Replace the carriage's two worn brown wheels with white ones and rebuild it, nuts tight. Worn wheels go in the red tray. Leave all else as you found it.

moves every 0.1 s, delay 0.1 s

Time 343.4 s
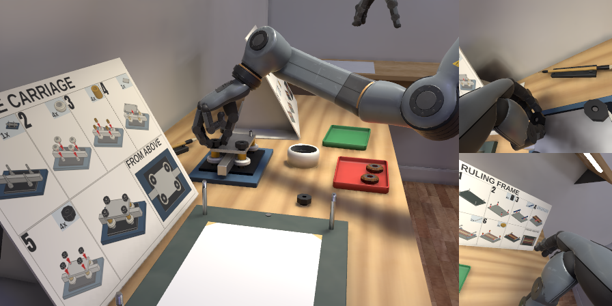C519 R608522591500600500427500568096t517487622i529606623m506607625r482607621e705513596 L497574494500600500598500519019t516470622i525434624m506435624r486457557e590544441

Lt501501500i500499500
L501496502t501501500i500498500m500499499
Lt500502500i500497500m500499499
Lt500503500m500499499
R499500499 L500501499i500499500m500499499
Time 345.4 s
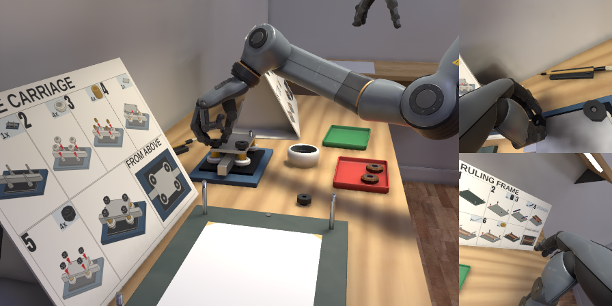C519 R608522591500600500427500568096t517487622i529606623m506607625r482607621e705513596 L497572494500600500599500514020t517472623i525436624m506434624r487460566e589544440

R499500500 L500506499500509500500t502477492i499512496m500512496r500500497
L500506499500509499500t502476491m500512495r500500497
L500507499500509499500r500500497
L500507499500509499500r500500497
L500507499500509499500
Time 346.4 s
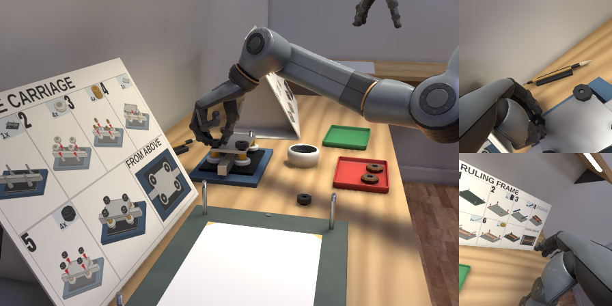C519 R608522591500600500427500568096t517487622i529606623m506607625r482607621e705513596 L497573494499600500598501478018t518470623i525437624m506435624r487459557e589542432

L500507499500509499500
L500507499500509499500
L500508498500509499500
L500508498499509499500
L500508498499509498500
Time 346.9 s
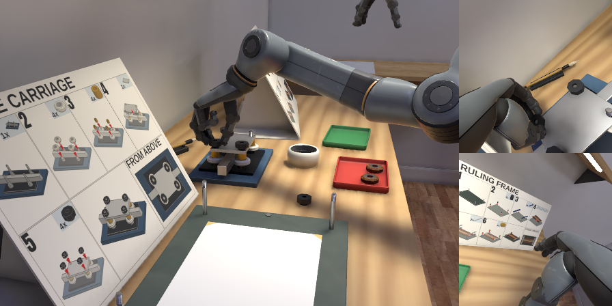C519 R608522591500600500427500568096t517487622i529606623m506607625r482607621e705513596 L497573494499600500592501462018t517470623i525437624m506435624r487458557e588541428

L499508498500509498500
L499508498500509499500
L500508498500509499500
L499508498500509499500
L499508498499509499500
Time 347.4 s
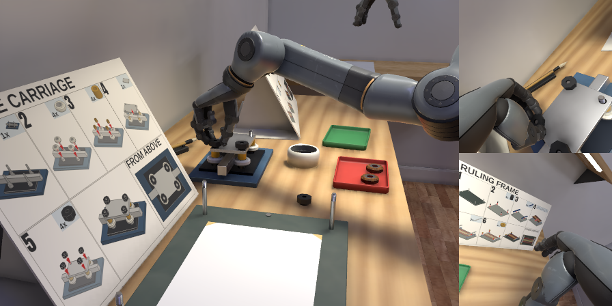C519 R608522591500600500427500568096t517487622i529606623m506607625r482607621e705513596 L497573494499600500585501448018t517470623i525437624m506435624r487458557e587539426

L499508498499509499500
L499508498500509499500
L499508498500509499500
L499508498499509498500
L499508498499509498500
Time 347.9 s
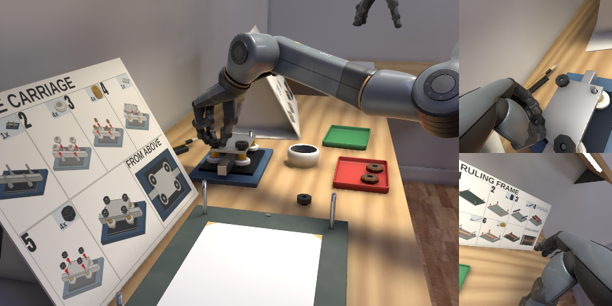C519 R608522591500600500427500568096t517487622i529606623m506607625r482607621e705513596 L497573494499600501575501434018t517471623i525437624m506435624r487458557e585537423

L499508498500509499500
L499508498500509499500
L499508498499509499500
L498508498499509499500
L498508498500509499500
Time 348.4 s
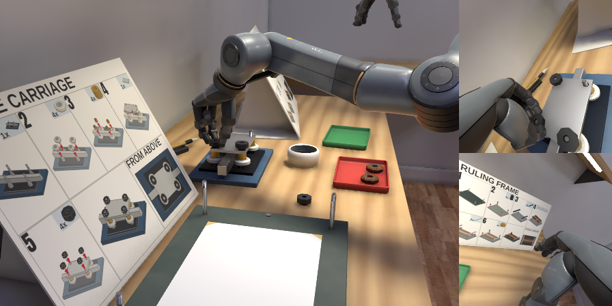C519 R608522591500600500427500568096t517487622i529606623m506607625r482607621e705513596 L498573494499600500561501421018t517471623i525437624m506435624r487458557e582533422

L498507498500509499500
L498507498499509499500
L498508498499509499500
L498508498499510499500
L498507498500509499500
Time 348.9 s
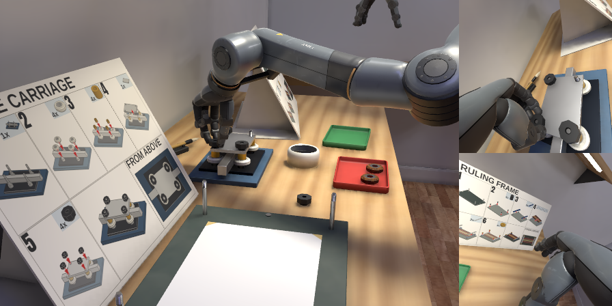C519 R608522591500600500427500568096t517487622i529606623m506607625r482607621e705513596 L498573494499600500549501413018t517471623i525437624m506435624r487458557e580531422

L498507498500509499500
L498508498499509499500
L498508498499509499500
L498507498499509499500
L498507498499509499500
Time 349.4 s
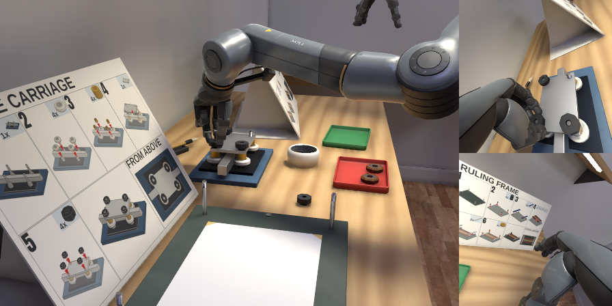C519 R608522591500600500427500568096t517487622i529606623m506607625r482607621e705513596 L498573494499600500533501405018t517471623i525437624m506435623r487458557e578529423

L498508498499510499500
L498508498500508499500
L499507498500506499500
L498502500500500500500t497476491m500510497r500499500
hold
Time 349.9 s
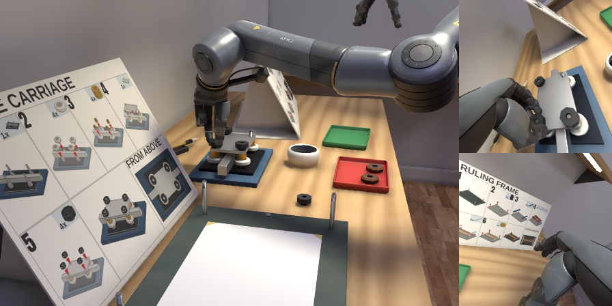C519 R608522591500600500427500568096t517487622i529606623m506607625r482607621e705513596 L497573494500600501519501402018t520470623i525436624m506436623r487458557e575527424

hold
hold
hold
L498502500500508500500t496477492i499513496
L498502500500514500500t497471489i499515495m500512495
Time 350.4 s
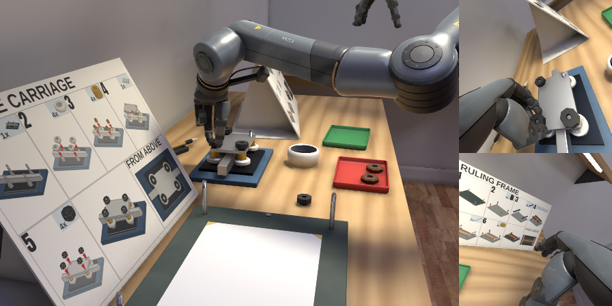C519 R608522591500600500427500568096t517487622i529606623m506607625r482607621e705513596 L497573494499600501517501401018t520470623i525436624m506436624r486457557e575527425

L498502500500510500500t497470488i499516494m500513495
Lt496470487i499517494
L498502500500502500500t495470487
hold
hold
L499501500500500500500
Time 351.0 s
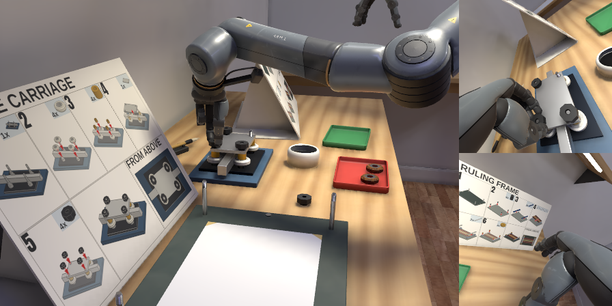C519 R608522591500600500427500568096t517487622i529606623m506607625r482607621e705513596 L497573494499600501508501400017t521470623i525435624m506436624r486457557e573526426

Lt494470488
hold
Lt493471487
Lt494475490i499515495m500511495
Lt497489497i500506498m500505498
L498503501500502500500t500501500i500499500m500499500
Lt500501500i500499500
Lt499501500i500498500m500498500
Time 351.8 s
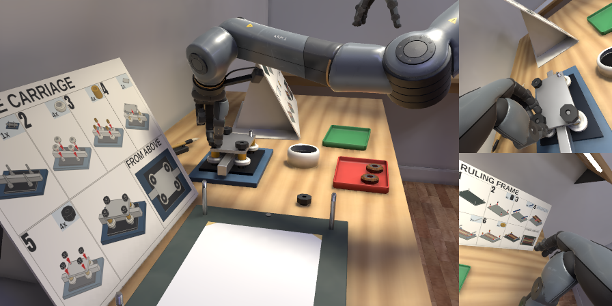C519 R608522591500600500427500568096t517487622i529606623m506607625r482607621e705513596 L497573494499600501509501400020t522471623i525434624m506435624r486457557e573526426

Lt499501500i500498500m500498500
Lt498504500i500496500m500495500
Lt496510500i501492500m500491500r500502504
L500500500500501500500t495511500r500501505
L500498500t496507500r500501505
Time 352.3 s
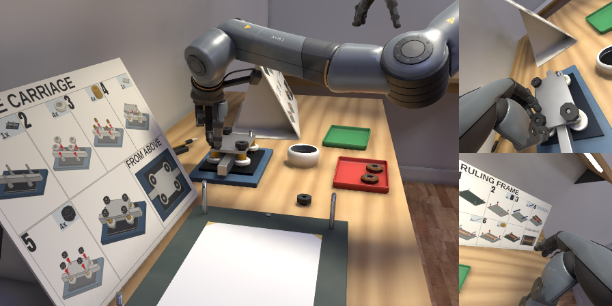C519 R608522591500600500427500568096t517487622i529606623m506607625r482607621e705513596 L497573494500600501508501400030t520476623i526429625m506430624r486457557e573526426

L501495499t498502500r500501505
L511490491500502500500r500501505
L523486479499505500500t500499500r500501504
L533488469500507499500
L539494465500508499500
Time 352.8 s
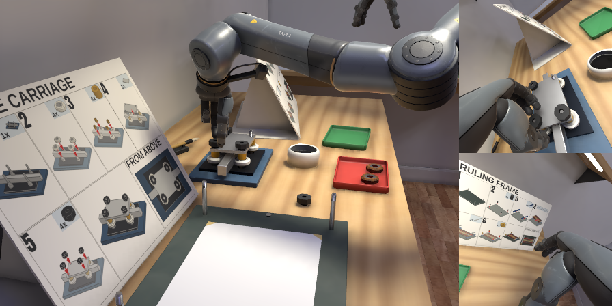C519 R607522591500600500427500568096t517487622i529606623m506607625r482607621e705513596 L502569490499600500504500400041t517483623i526425624m506425624r487459566e576525420

L541499463500509499500
L542500463500509499500
L542501462500508499500
L541502462500508498500
L539509464499508498500
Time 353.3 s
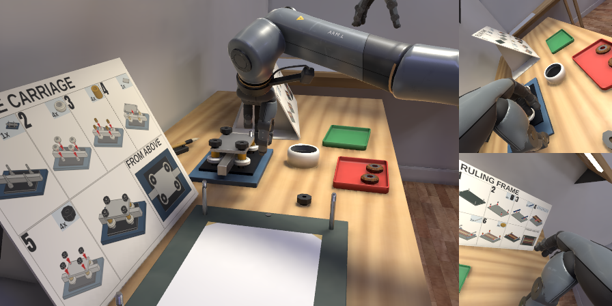C519 R607522591500600500427500568096t517487622i529606623m506607625r482607621e705513596 L523568469499600500489500401041t517482623i526425624m506425624r487460566e593525399

L536517467499508499500
L526523477500507499500
L514526487500505499500
L505519495499503499500
L501507499
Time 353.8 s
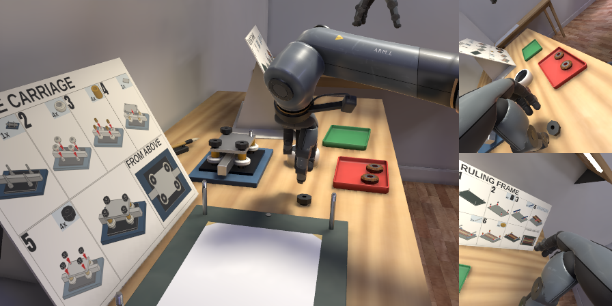C519 R608522591500600500427500568096t517487622i529606623m506607625r482607621e705513596 L539577455500600500476500403041t517482623i526425624m506425624r487460566e607525391

hold
hold
hold
hold
hold
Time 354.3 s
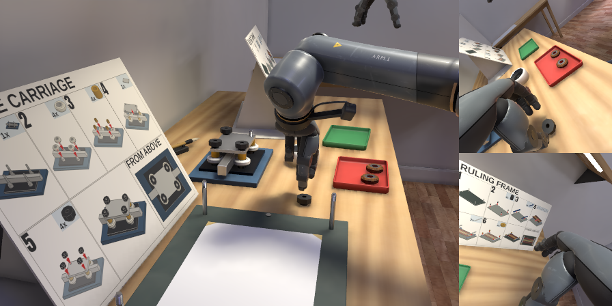C519 R608522591500600500427500568096t517487622i529606623m506607625r482607621e705513596 L539579455500600499475499403041t517482623i526425624m506425624r487460566e607525391

L500500499
hold
hold
hold
L502511500t500496500i500503500m500503500
L503521499t500492499r500500499
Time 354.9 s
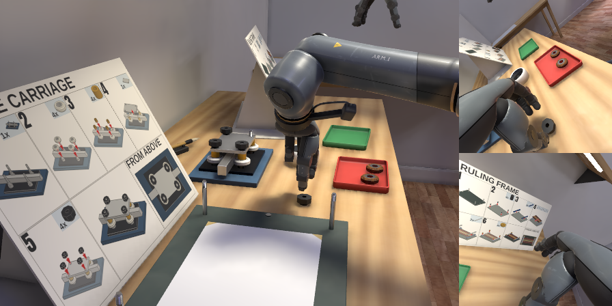C519 R608522591500600500427500568096t517487622i529606623m506607625r482607621e705513596 L539579454500600499475499403041t517482623i526425624m506425624r487460566e607526391

L502522499t500499500i500501500m500501500r500500501
L500517500t500494500i500503500m500503500r500500499
L500509500t501484497i499509499m500508498r500500498
Lt500497500i500502500m500502500r500500499
L501500500t500506501i500498500m500498501r500500501
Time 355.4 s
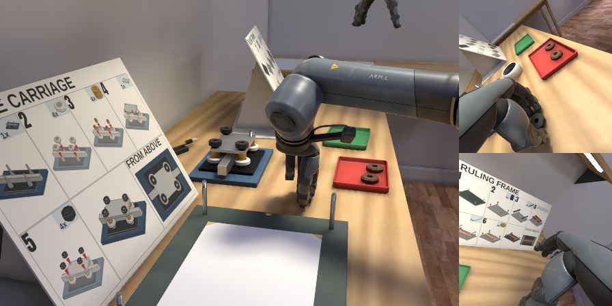C519 R608522591500600500427500568096t517487622i529606623m506607625r482607621e705513596 L540588454500600499475499403022t517470622i525432624m506431623r487460565e608528392

Lt500510501i500496500m500496501
L500500500
Lt500502500m500499500
Lt500495500i500504500m500505500
hold
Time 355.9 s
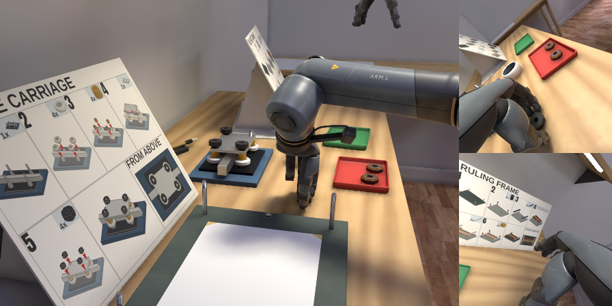C519 R608522591500600500427500568096t517487622i529606623m506607625r482607621e705513596 L540588454500600499475499403035t517479623i526428624m506427625r487460566e608528392

Lm500505500
L500500500t500496500i500504500m500505500
Lt500497500i500504500
Lt500499500i500501500m500501500
Lt500496499m500502499r500500499
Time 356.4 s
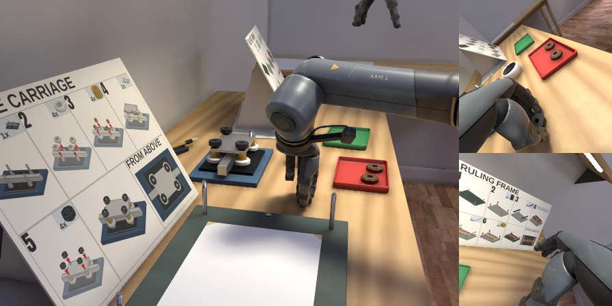C519 R608522591500600500427500568096t517487622i529606623m506607625r482607621e705513596 L540588454500600499475499403023t517474624i525434624m506434625r487460566e608528393

Lt501489497i500503499m500505498r500500497
Lt501485496i500506498m500507497
Lt501487496r500500497
L500495500t501487497i499507499m500509497r500500497
L500487500
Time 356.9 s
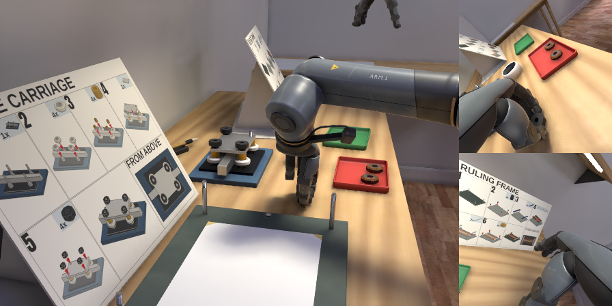C519 R608522591500600500427500568096t517487622i529606623m506607625r482607621e705513596 L540588454500600499475499403020t517471623i525434624m506435624r487460563e608528393

L499474503500496500500r500500497
L497461508500488500500m500508497
L493459518500483500500t501486496r500499497
L488465532500481500500
L484476543501479500500
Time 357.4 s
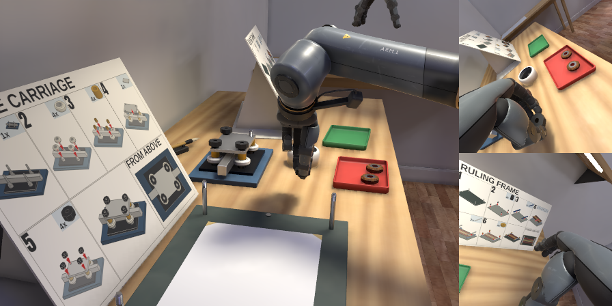C519 R608522591500600500427500568096t517487622i529606623m506607625r482607621e705513596 L538571460500600499494499400020t517472623i525435625m506435624r487459559e607525391

L481488549501479500500r500499498
L480496551500480500500
L480499552500480501500
L481500552500479501500e479517533
L481501552500479501500
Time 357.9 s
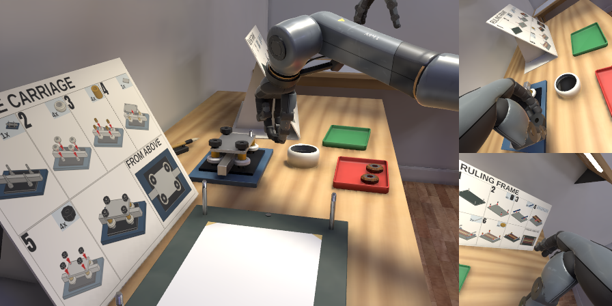C519 R608522591500600500427500568096t517487622i529606623m506607625r482607621e705513596 L527566487501600499532499405020t517471623i525435625m506435624r486458556e595532405

L481501550500480502500
L483502546500482502500
L486503538500485501500
L490505528500489501500
L494505517500493501500
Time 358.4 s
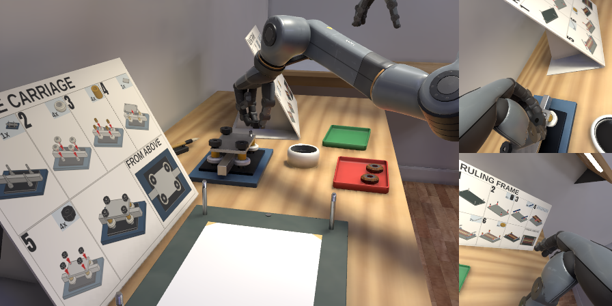C519 R608522591500600500427500568096t517487622i529606623m506607625r482607621e705513596 L518566511501600500562499421020t517471623i525435625m506435624r486458556e586538424

L498503507
hold
hold
hold
L500501499
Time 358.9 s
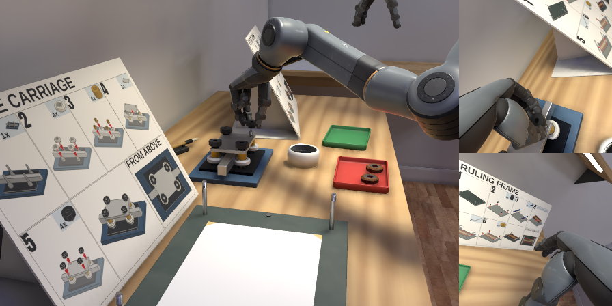C519 R608522591500600500427500568096t517487622i529606623m506607625r482607621e705513596 L518568514500600500565499424020t517471623i525435625m506435624r486458556e586538426

L499503498
L499509498
L500513499500501500500
L500509500500506500500
L500503500500512500500
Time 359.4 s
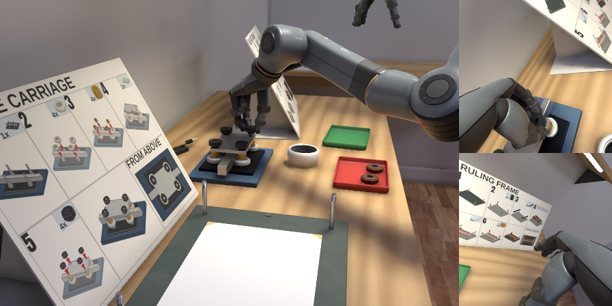C519 R608522591500600500427500568096t517487622i529606623m506607625r482607621e705513596 L517572513500600500564500423020t517471623i525434625m506435625r486458556e587539425

L500501499500523500500
L500501499500532499500
L500501499500535499500
L499501499500536499500
L499501499500536499500
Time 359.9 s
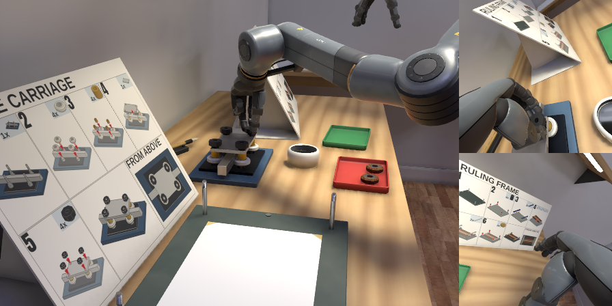C519 R608522591500600500427500568096t517487622i529606623m506607625r482607621e705513596 L517572514500600500510500400020t517471623i525435625m506435624r486458556e577530425

L499501499500536500500
L499500498500537500500
L499500498500534499500
L499500499499521499500
hold
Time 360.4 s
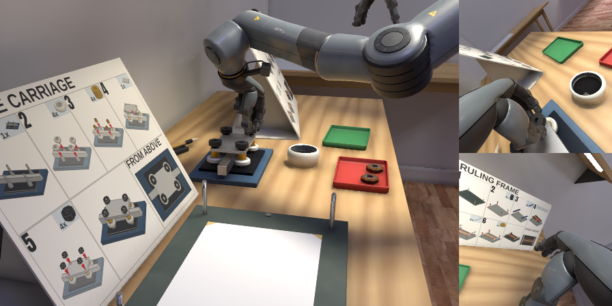C519 R608522591500600500427500568096t517487622i529606623m506607625r482607621e705513596 L517572514500600500452500412020t518471623i525434625m506435624r486458556e568523435

hold
L500500499500500500500t500488496i500507497r500499500
hold
Lt500491498i500505499m500506498
Lt500497499i500502500m500502499r500501500
L501499500499499500500t500501500i500500501m500499500
Lt500501500i500499500m500499500
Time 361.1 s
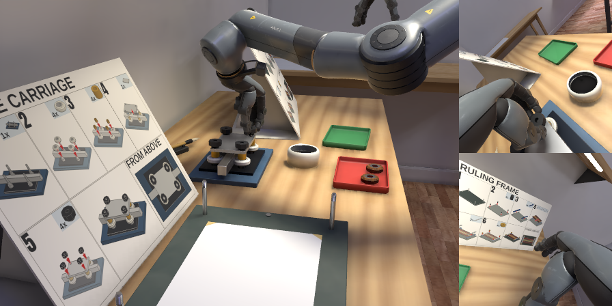C519 R608522591500600500427500568096t517487622i529606623m506607625r482607621e705513596 L517572514500600500452500412021t517472623i525434625m506434625r486457556e568523436

L500500499t500502500i500498500m500498500
L498500495t500502500i500497500m500498500
L499499489t500503500i500496500m500497500
L507500482500501500500
L517501481m500502499
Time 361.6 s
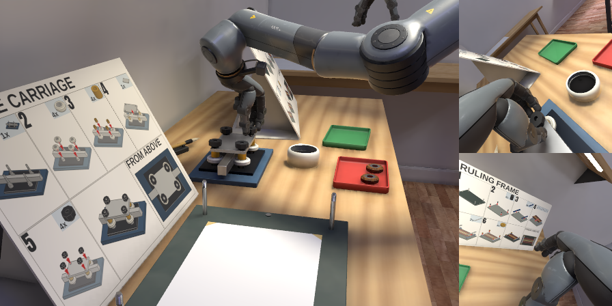C519 R608522592500600500427500568096t517487622i529606623m506607625r482607621e705513596 L517571512500600500452500412032t517475623i526428625m506425626r487458556e569523432

L520501503m500507498
L514500527i500501500m500509497
L498500528500500500500m500503499r500500502
L483501514m500499500r500501505
L479500512t498501500r500502506
